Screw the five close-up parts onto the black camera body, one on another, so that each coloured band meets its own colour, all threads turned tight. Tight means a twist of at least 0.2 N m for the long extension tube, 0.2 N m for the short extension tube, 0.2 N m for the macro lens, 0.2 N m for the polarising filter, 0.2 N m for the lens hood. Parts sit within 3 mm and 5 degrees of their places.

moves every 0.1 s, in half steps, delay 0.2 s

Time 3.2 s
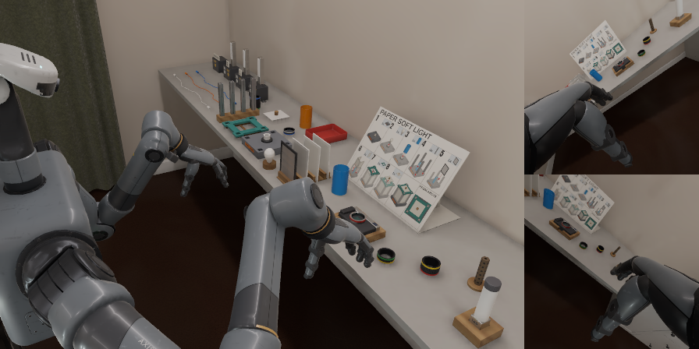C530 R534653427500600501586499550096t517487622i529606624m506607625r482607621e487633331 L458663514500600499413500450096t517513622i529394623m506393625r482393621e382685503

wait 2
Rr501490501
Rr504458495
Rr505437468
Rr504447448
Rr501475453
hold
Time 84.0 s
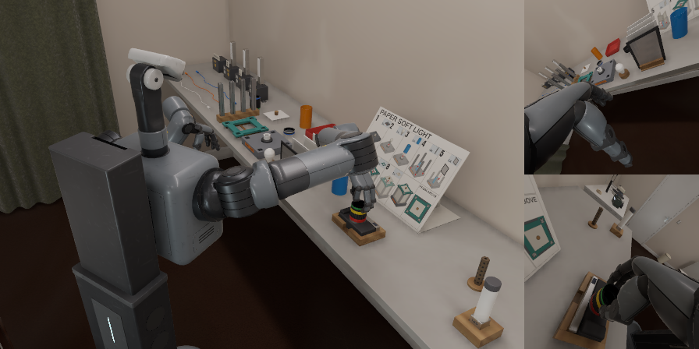C530 R575701549500600500533500406042t517519623i526575625m506580625r486543556e553623489 L446682601500600500446500416096t517513622i529394623m506393625r482393621e383705556

Rt501518497m500486497
hold
R494502502500502500500e496492506
R494502504500508500500e475452531
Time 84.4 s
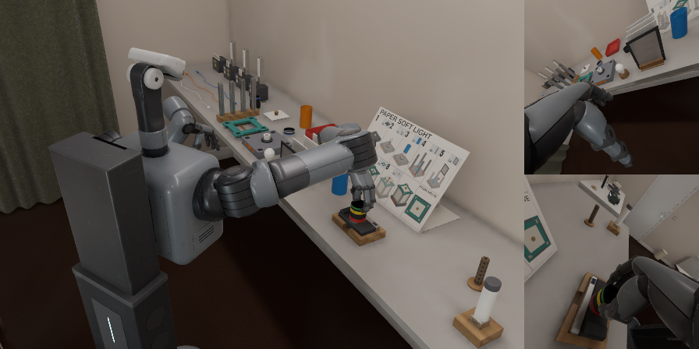C530 R575701549500600500529500404040t520521623i526575625m506580625r486543556e553622490 L446682601500600500446500416096t517513622i529394623m506393625r482393621e383705556

R494500502500516500500t499517496m500485496e460432545
R494498504500520500500e460446545
R496498504502520500500e465460539
R496500504502516500500e473474529
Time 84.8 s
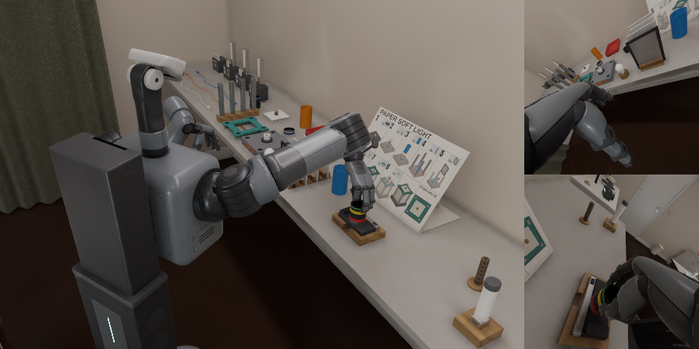C530 R575701549500600500520499402039t517522623i526574624m506581625r486543556e546611498 L446682601500600500446500416096t517513622i529394623m506393625r482393621e383705556

hold
R494500506500502502500
hold
Rt503515497i500495499
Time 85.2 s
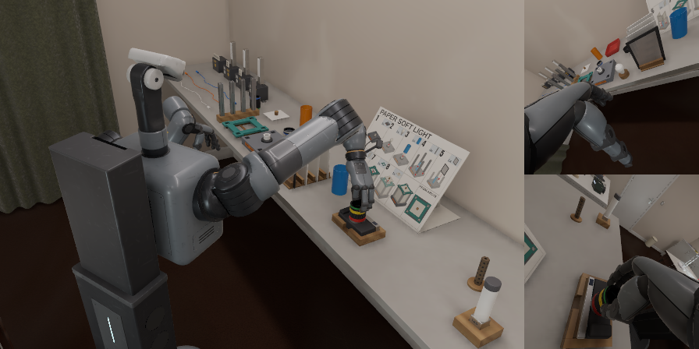C530 R575701549500600500513500401039t516522623i526573624m506581625r486543556e543608501 L446682601500600500446500416096t517513622i529394623m506393625r482393621e383705556

R492500506500504500500t501507499i500498500m500492499
R492500506500508500500t500499500i500501500m500499500e488494514
Rm500501500e485490516
R492500506502500502500t500498500i500501500m500501500
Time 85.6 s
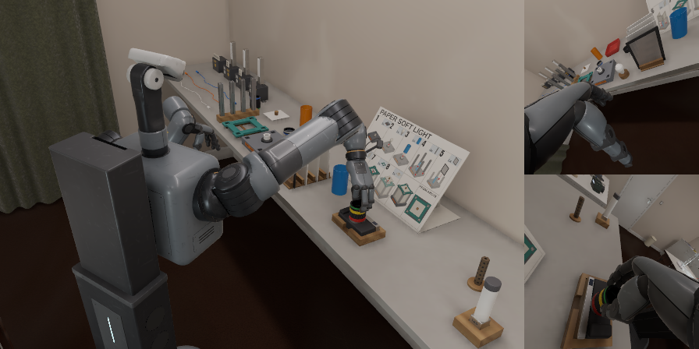C530 R575701549501600500510500401040t516522623i526574624m506582625r486543556e542607503 L446682601500600500446500416096t517513622i529394623m506393625r482393621e383705556

R492500502500476502500t500497500i500501500m500500499
R494502500500446500500t500496500i500502500m500501500e509486472
R496502498500422500500t500492500i501506500m500503500r500498504e528496445
R498500496498406500500t500492500i501506500m500503500r500499505e543508421
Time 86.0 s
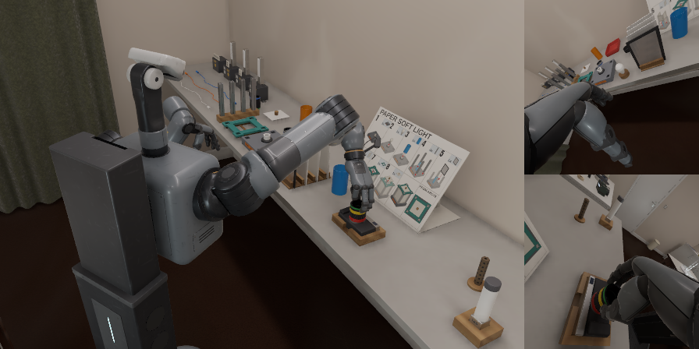C530 R575701549500600500529500404046t517519623i526578625m506585625r486543556e542605501 L446683601500600499446500416096t517513622i529394623m506393625r482393621e383705556

R502500494498406498500m500500499r500499505e543516415
R502502494500416498500i500501500m500497500r500499506e537522415 L502500498
R500502498500444500500m500496500r500499505
R498500500500474500500m500496500r500499504
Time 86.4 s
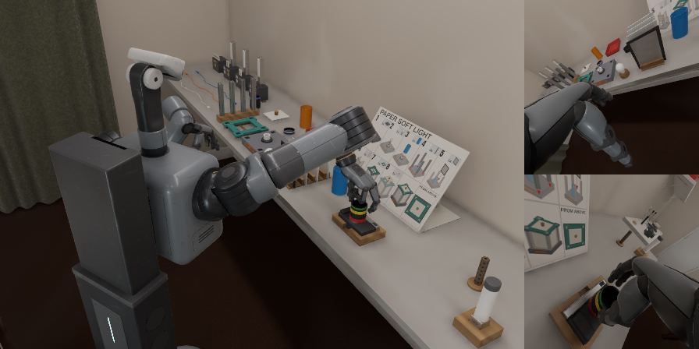C530 R574701549500600500579500438057t517511623i527583625m506587624r487542561e549607488 L445682601500600499446500416096t517513622i529394623m506393625r482393621e383705556

hold
Rt500501501r500500501
R500500500t500501500r500500501
hold
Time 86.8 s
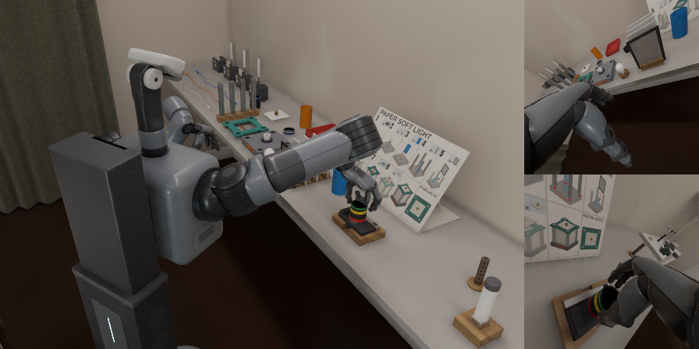C530 R574701549500600500589500454056t517510623i527583625m506583624r487540566e551608480 L445683601500600499446500416096t517513622i529394623m506393625r482393621e383705556

Rt500503500i500497500m500497500
Rt500500501i500495500m500495500
Rt500499500
Rt500499500i500495500m500495500
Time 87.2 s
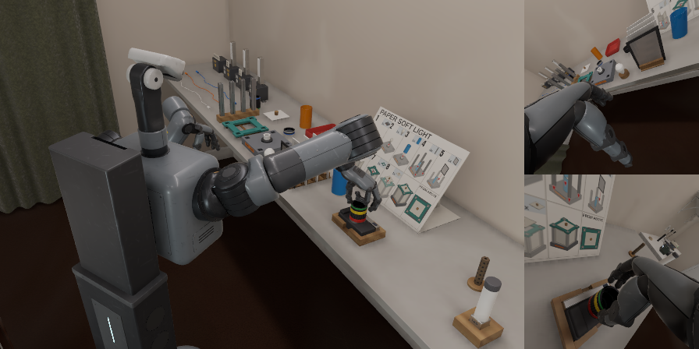C530 R574701549500600500589500454054t517511624i527581625m506581624r487540567e551608480 L446683601500600500446500416096t517513622i529394623m506393625r482393621e383705556

Ri500495500m500495500
Ri500495500m500495500
Ri500495500m500495500
Ri500495500m500501500
Ri500495500m500501500
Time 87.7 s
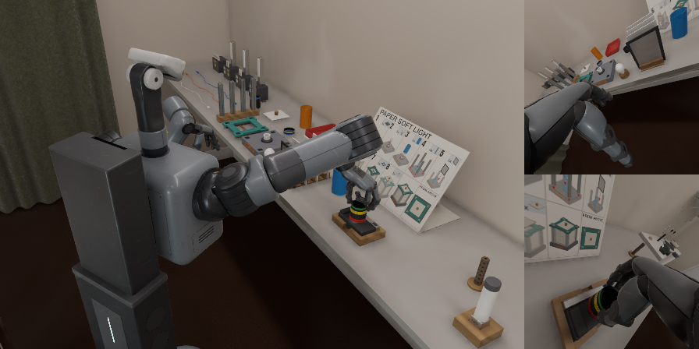C530 R574701549500600500589500454047t517510624i526573625m506574625r487540567e551608480 L446683601500600500446500416096t517513622i529394623m506393625r482393621e383705556

Rt500502500i500499500m500499500
Rt501510499i500496499m500494499r500500499
Rt501518498i499492498m500491498r500500497
R500500502500504500500t501522497i499489498m500489497
R500498502500524500500r500500497
R500498502500542500500t502523496i499488497m500487496r500500497
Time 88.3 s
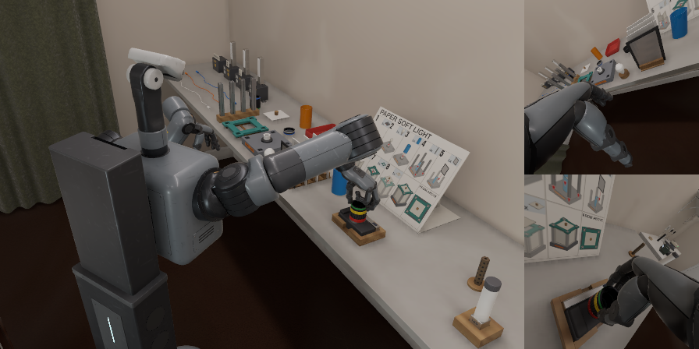C530 R574701549500600500588500453044t517512623i526571625m506573625r487541565e551608480 L446683601500600500446500416096t517513622i529394623m506393625r482393621e383705556

R500500504500546500500t504523497r500500497
R498500502500542502500t506522497r500500497
R496498500502534502500i499491498m500485496r500500497
R496500500502526500500
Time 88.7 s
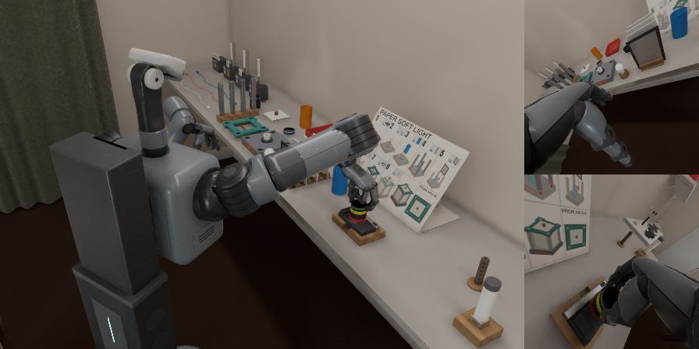C530 R575701549500600500572500430042t512513623i525568624m506574625r487541561e551610486 L446683601500600500446500416096t517513622i529394623m506393625r482393621e383705556

R496502502500516500500m500484496r500501497
hold
hold
Rt502516497i500495499m500484495r500501499
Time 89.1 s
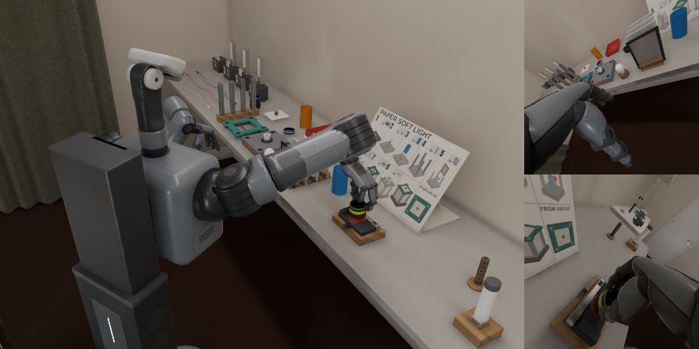C530 R575700549500600500560500420036t517517623i525565624m506575625r487541558e550611489 L446682601500600500446500416096t517513622i529394623m506393625r482393621e383705556

R496502500500506502500t501508499i500498499m500492498
R496502500500510502500t500499500i500500499m500499500r500500501
R494504500500506500500i500501500m500501500r500499501
R494502500500494500500t500498500i500502500m500501500
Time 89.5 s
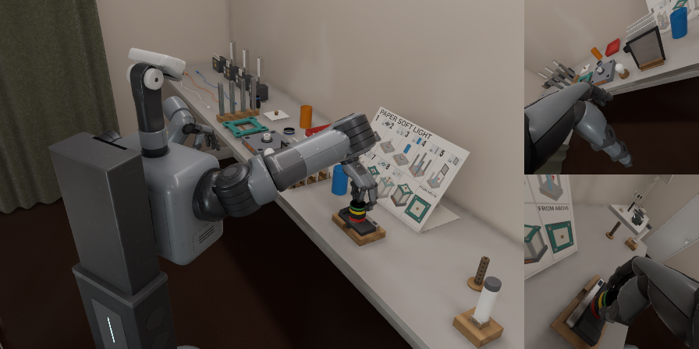C530 R575700549500600500557500418038t517516623i525566623m506576625r487542557e550612490 L446683601500600500446500416096t517513622i529394623m506393625r482393621e383705556

R494502500500472500500t500498500i500502501m500501500
R496502498500450500500t500496500i500503500m500502500e505486468
R498500496500440500500t500493500i501514500m500507499r500499504
R498500496500442500500i501516500m500506499r500499505
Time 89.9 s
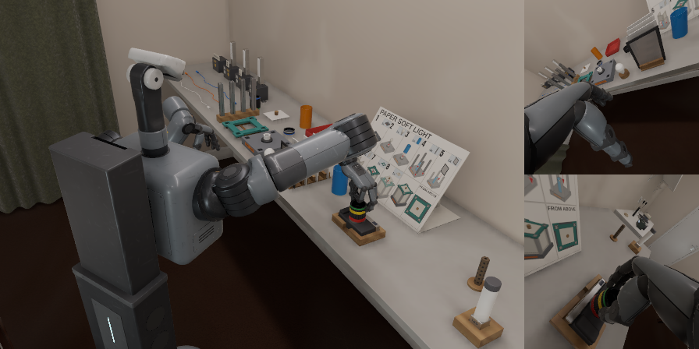C530 R575701549500600500572500431044t517514623i526570624m506578625r487541558e551610486 L446683601500600499446500416096t517513622i529394623m506393625r482393621e383705556

R498500498500464500500m500503499r500499506
Rt500501500i500504500r500500505
Ri500499500m500499500r500500504
hold
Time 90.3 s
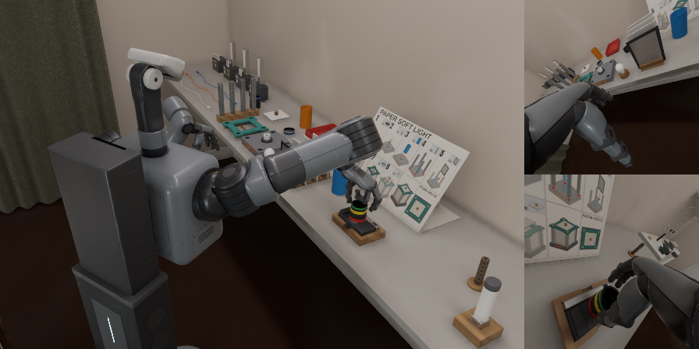C530 R574700549500600500589500453059t517509623i527585624m506583624r487540564e552609480 L446682601500600500446500416096t517513622i529394623m506393625r482393621e383705556

Rt500504500i500497500m500498500
Rt500505500i499494500m500495500
Rt500505500
Rt500499500i499495500m500495500
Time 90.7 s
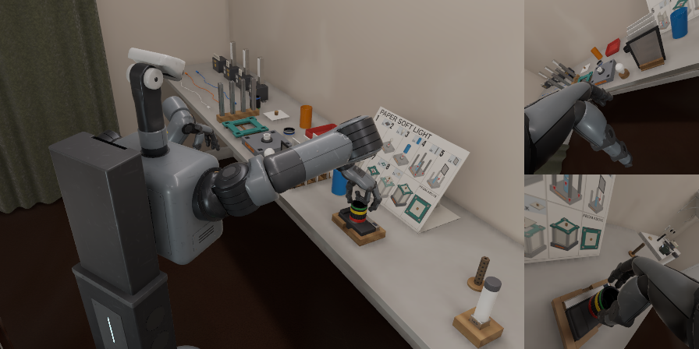C530 R574701549500600500588500453054t517511623i527582624m506582624r487540566e552609480 L446683601500600500446500416096t517513622i529394623m506393625r482393621e383705556

Rt500499500i500495500m500495500
Rm500495500
Ri500496500m500495500
Ri500496500m500501500
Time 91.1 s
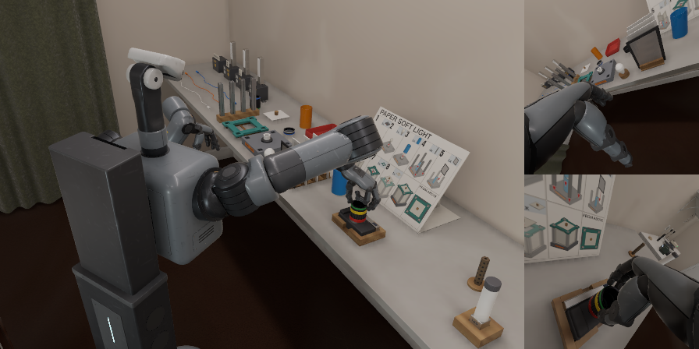C530 R574701549500600500588500453048t517511623i526576624m506576624r487540566e552609480 L446683601500600500446500416096t517513622i529394623m506393625r482393621e383705556

R500500500i500496500
Ri500496500
Rt500505500i500499500m500498500
Rt500513499i500496499m500494499r500500498
Rt501521497i499493498m500490497r500500497
Rt501523497i499491498m500490497
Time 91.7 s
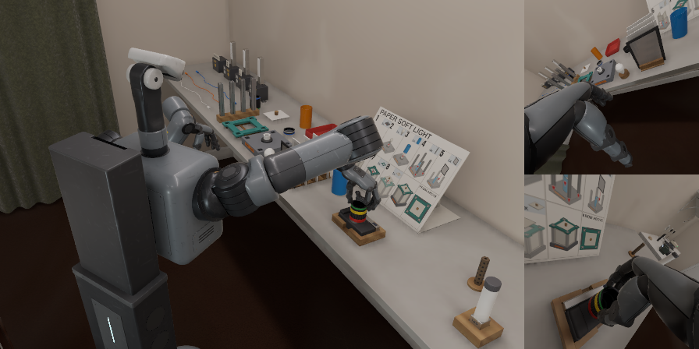C530 R574701549500600500588500453045t517512623i526571625m506575625r487540566e552609480 L446683601500600500446500416096t517513622i529394623m506393625r482393621e383705556

R500500500500502500500t501523496i499489498m500489497r500500497
R500500500500520500500r500500497
R502500500502540500500
R500500502500546500500t504522497r500500497e491502536
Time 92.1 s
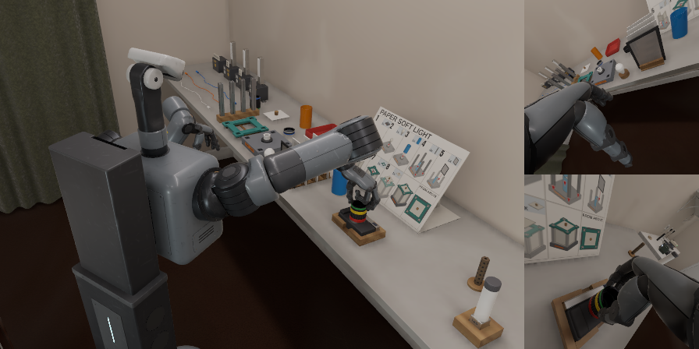C530 R574701549500600500587500451042t516514623i526571624m506574624r487540563e552609480 L446682601500600500446500416096t517513622i529394623m506393625r482393621e383705556

R498498502500544502500
R498498500500536502500t508522497i499492498m500487497r500501497
R498500500500528500500
R496502500500516500500t502518497m500486496r500501498
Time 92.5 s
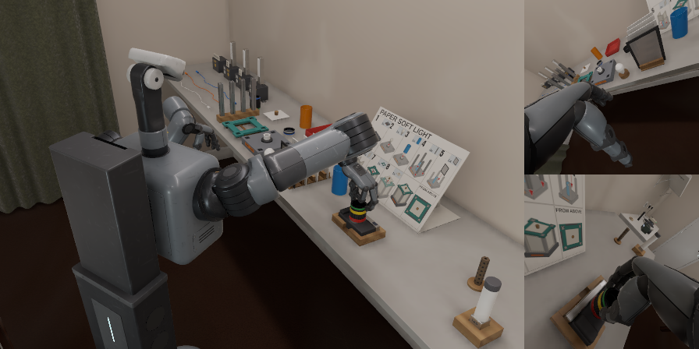C530 R575700550500600500567500426038t516517623i525567624m506575625r487540559e550610487 L446683601500600500446500416096t517513622i529394623m506393625r482393621e383705556

hold
hold
Rm500485496r500502499
Rt501513498i500497499m500489497r500501499
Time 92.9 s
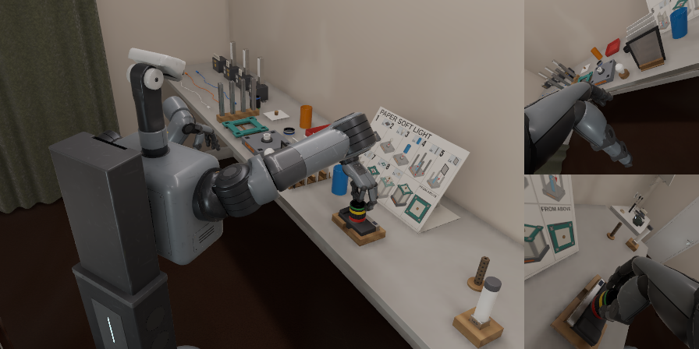C530 R575700550500600500560500420036t517518624i525565623m506575625r487541557e550611489 L446683601500600500446500416096t517513622i529394623m506393625r482393621e383705556

R496504500500506500500t500504500i500499500m500496500r500500501
R496504500500510500500t500499500i500501500m500501500r500499501
R496504500500504502500t500499500i500502500m500501500
R496502498500494502500t500498500i500502500m500501500
R496500498500472500500t500498500i500502500m500501500
